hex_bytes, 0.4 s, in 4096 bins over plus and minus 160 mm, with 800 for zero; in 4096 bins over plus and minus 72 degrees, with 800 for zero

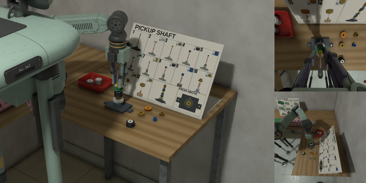R -64 834 1595, 0 100 0, 83 0 -56, 24. Base. Camera 953, 1 48 88, 100 -1 0

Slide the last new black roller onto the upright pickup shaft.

802804545800800800CBB800800800
